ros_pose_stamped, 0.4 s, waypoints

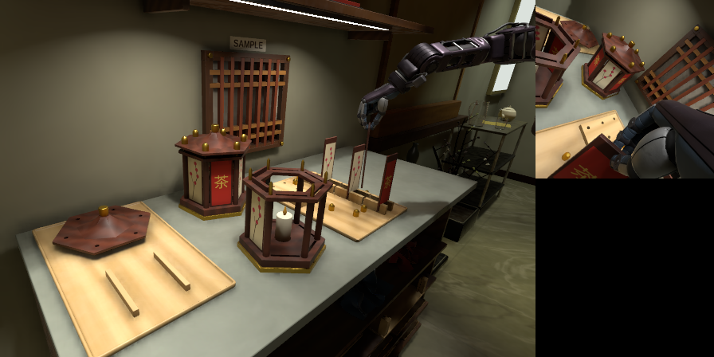R 418 -270 275, 1 -1 -100, 98 19 0, 0, tips 13 34 104, 20 47 105, 5 47 105, -8 35 47, -18 35 43. Base. Camera 264 618 446, 42 -82 -37, -88 -48 6
pose: {position: {x: 0.4181, y: -0.2700, z: 0.2747}, orientation: {x: 0.635, y: 0.773, z: -0.002, w: 0.006}}
gripper: {position: 0.0004}
thumb: {thumb_x: 0.0126, thumb_y: 0.0336, thumb_z: 0.1040}
index: {index_x: 0.0197, index_y: 0.0467, index_z: 0.1051}
middle: {middle_x: 0.0053, middle_y: 0.0466, middle_z: 0.1049}
ring: {ring_x: -0.0085, ring_y: 0.0349, ring_z: 0.0473}
little: {little_x: -0.0183, little_y: 0.0352, little_z: 0.0430}
base: {forward: 0.0000, left: 0.0000, turn_left: 0.000}

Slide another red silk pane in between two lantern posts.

pose: {position: {x: 0.4278, y: -0.2190, z: 0.3043}, orientation: {x: 0.511, y: 0.859, z: 0.000, w: 0.011}}
gripper: {position: 0.0000}
thumb: {thumb_x: 0.0146, thumb_y: 0.0463, thumb_z: 0.0992}
index: {index_x: 0.0187, index_y: 0.0407, index_z: 0.1028}
middle: {middle_x: 0.0049, middle_y: 0.0413, middle_z: 0.1026}
ring: {ring_x: -0.0086, ring_y: 0.0350, ring_z: 0.0471}
little: {little_x: -0.0181, little_y: 0.0356, little_z: 0.0425}
base: {forward: 0.0001, left: 0.0003, turn_left: 0.000}
